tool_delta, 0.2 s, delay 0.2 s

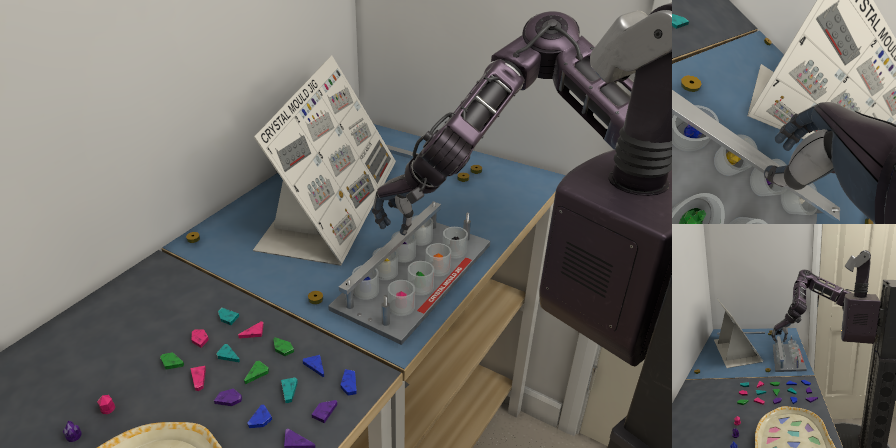R 68 657 940, 0 100 0, -76 0 65, 28, tips 13 19 105, 20 60 105, 5 59 105, -8 34 55, -18 33 50. Base. Camera 759, -3 57 82, 100 6 0

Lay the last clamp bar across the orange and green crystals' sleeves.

R500500495500500500504t500493501i499509502m499492493r500499501l500500499
